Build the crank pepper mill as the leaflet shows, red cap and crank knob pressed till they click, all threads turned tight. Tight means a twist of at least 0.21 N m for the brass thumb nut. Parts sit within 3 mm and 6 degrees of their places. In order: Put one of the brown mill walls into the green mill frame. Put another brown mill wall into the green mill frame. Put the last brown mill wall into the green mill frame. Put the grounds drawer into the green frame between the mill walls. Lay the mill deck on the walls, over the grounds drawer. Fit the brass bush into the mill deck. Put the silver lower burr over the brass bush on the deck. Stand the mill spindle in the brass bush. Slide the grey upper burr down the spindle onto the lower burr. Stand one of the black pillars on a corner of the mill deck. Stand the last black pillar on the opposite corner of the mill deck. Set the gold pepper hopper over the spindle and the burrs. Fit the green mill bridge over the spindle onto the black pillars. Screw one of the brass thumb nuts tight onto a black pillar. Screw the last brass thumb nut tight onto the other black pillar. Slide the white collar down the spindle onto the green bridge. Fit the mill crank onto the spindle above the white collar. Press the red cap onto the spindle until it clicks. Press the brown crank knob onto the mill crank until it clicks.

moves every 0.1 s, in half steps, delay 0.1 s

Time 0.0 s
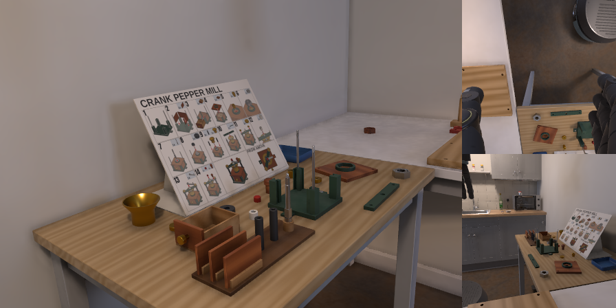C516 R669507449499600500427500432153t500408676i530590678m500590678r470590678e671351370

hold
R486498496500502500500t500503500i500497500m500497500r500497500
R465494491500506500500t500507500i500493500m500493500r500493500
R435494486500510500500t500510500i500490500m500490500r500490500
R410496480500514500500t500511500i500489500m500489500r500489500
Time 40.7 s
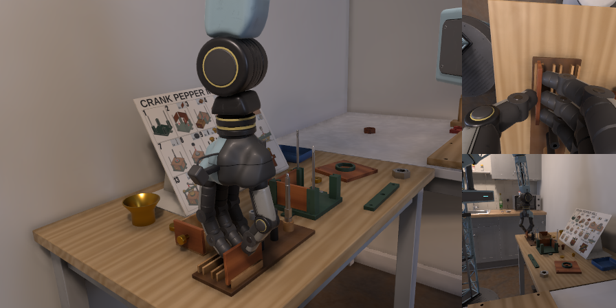C516 R499582397499600500425500566001t500487675i530511678m500511678r470511678e525402386

R508404513502522501500
R517390528500530500500
R527386547500538500500
R539396567502542501500
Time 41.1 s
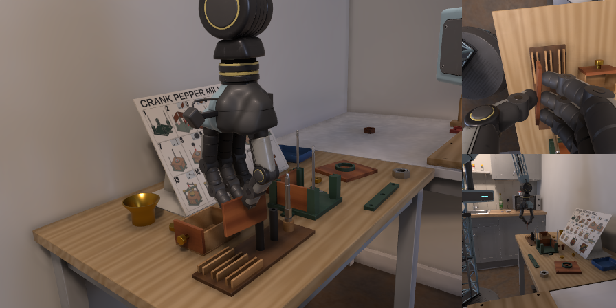C516 R502559403498600501440498580001t500487675i530511678m500511678r470511678e541382380

R545412583503546499500
R553432598503548499500
R558448608503550499500
R561464613503552499500
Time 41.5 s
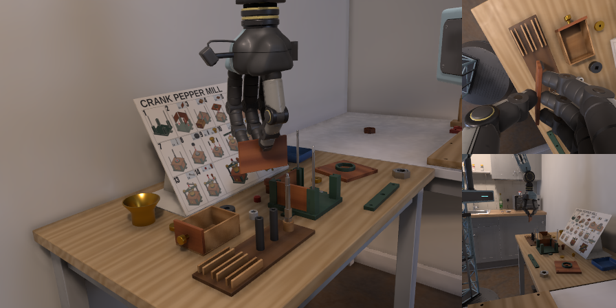C516 R511544419498600503467497594001t500487675i530511678m500511678r470511678e552374379

R563476614503552499500
R562486616503552499500
R564494617503552499500
R564504617503552499500
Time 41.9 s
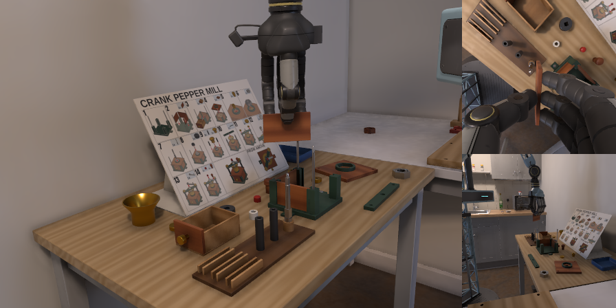C516 R524540443499600504505496600001t500487675i530511678m500511678r470511678e559373386

R562514616504550498500
R560530612504548498500
R557546605506546499500
R549566588506542499500
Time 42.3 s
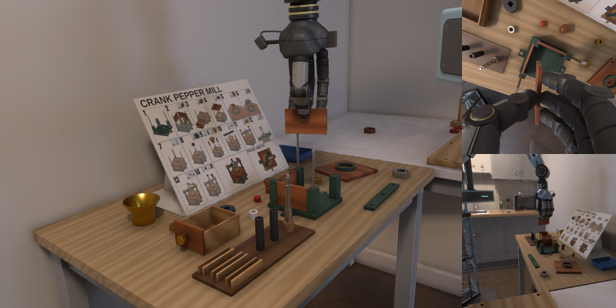C516 R539546470502600506544494590001t500487675i530511678m500511678r470511678e557382401

R538580569503536499500
R523582544503528499500
R514576526503520499500
R505562511503514499500
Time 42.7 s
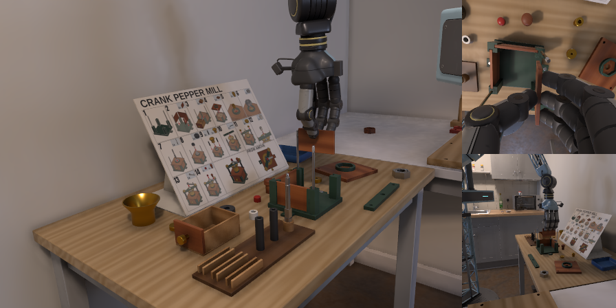C516 R545560480504600506561493579001t500487675i530511678m500511678r470511678e553393412

R501546503503510499500
R500524500
hold
hold
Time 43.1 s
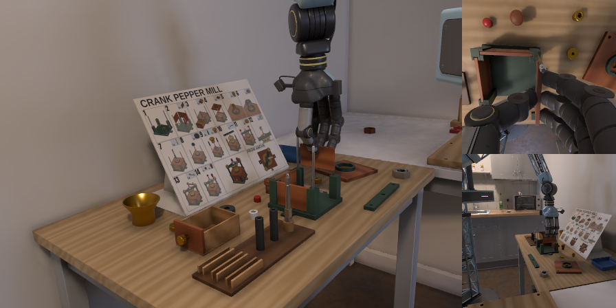C516 R546568482505600507566491575001t500487675i530511678m500511678r470511678e549400417

hold
hold
R500504500498500503500
R501508498497500505500
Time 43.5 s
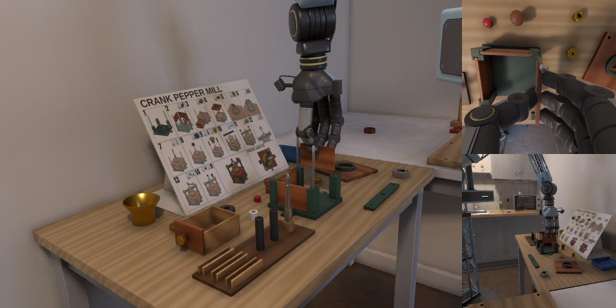C516 R545569481504600507566492575001t500487675i530511678m500511678r470511678e550400418

R502510501
R500510500
R498508499
R501510498
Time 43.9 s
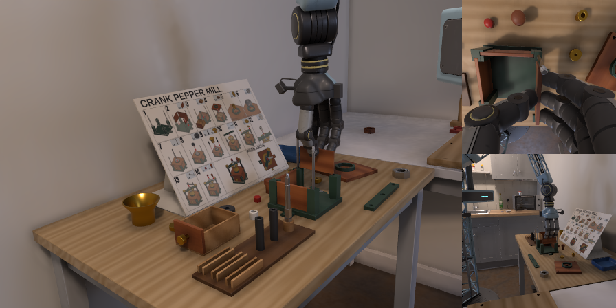C516 R545571481503600506566494575001t500487675i530511678m500511678r470511678e552401420

R502510501
R500510500
hold
hold
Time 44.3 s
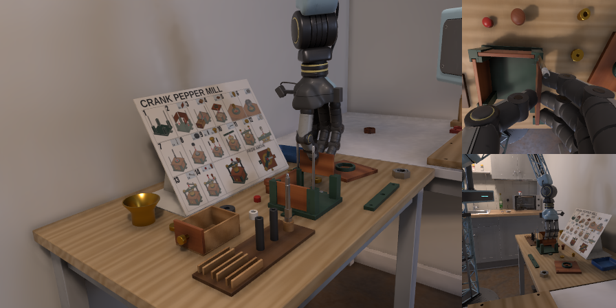C516 R545573481503600506566494575001t500487675i530511678m500511678r470511678e551403421

hold
hold
R500518500
R500536500
R500546500
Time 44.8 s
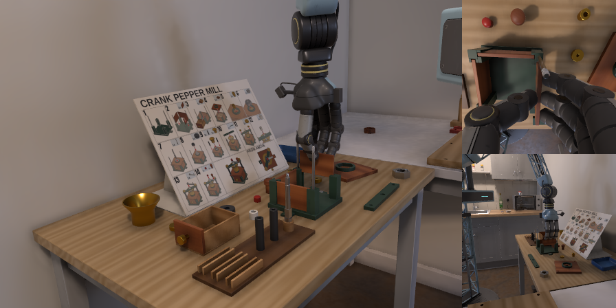C516 R545575481503600506566494575001t500487675i530511678m500511678r470511678e551405423

R500544500
R501536498500500500500
R501528498
R500514500
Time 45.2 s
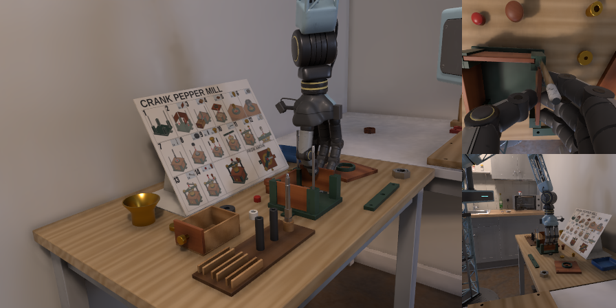C516 R545583481503600505566494575001t500487675i530511678m500511678r470511678e550410426

hold
hold
R500500500500502500500t500509496i500494498m500495498r500495498
R500500500t500503498i500498499m500498499r500498499
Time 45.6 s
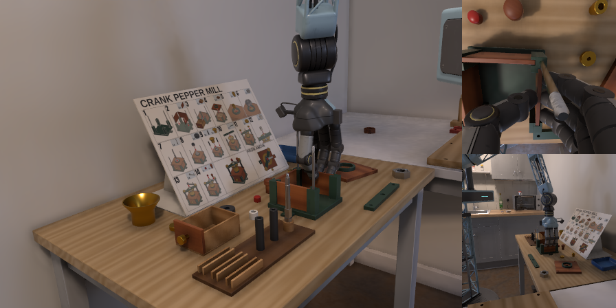C516 R545585481503600505566494575001t500487675i530511678m500511678r470511678e550411427

R500496500t500499500i500501500m500501500r500501500
R500490500
R500474500t500499500i500501500m500501500r500501500
R501454498i500501500m500501500
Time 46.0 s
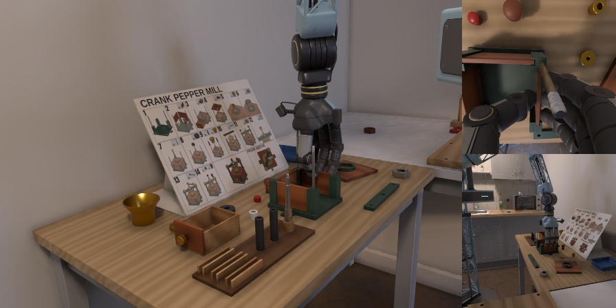C516 R545584481503600505566494575004t500485676i530512678m500512678r470512678e549411426

R501426498t500497500i500503500m500503500r500503500e503450459
R499404497500498500500t500493500i500507500m500507500r500507500
R495384497500490500500t500489500i500510500m500510500r500510500
R486380488498476499500t500491500i500509500m500509500r500509500
